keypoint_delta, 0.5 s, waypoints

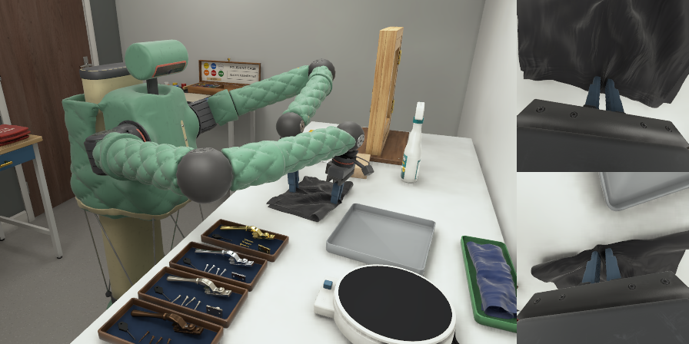R 245 543 1085, -9 99 5, -54 -1 -84, 11. L 120 543 1164, 9 99 -6, -54 0 -84, 11. Base. Camera 558, 0 39 92, 100 0 0

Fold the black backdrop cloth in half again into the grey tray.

R500503499497501497503501507 L501503500502501507496501497 B500500500
